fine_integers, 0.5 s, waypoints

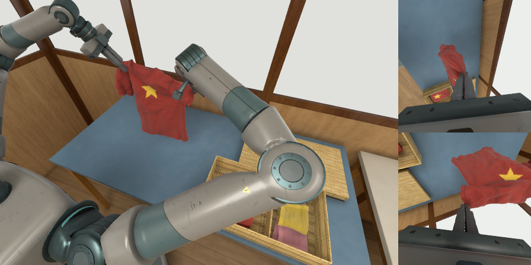R 638 -229 1255, 63 24 -74, 18 88 44, 3. L 642 107 1277, 37 -35 -86, 92 7 37, 3. Base. Camera 64 -476 1658, 64 26 -72, 38 -93 1
63835,-22936,125453,4294,24293,4893,260,64195,10673,127749,18421,18396,236,299,0,0,0

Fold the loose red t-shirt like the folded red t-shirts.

74387,-22532,122231,4288,24162,4838,314,74719,11123,125686,18589,18536,1549,498,5,-50,3
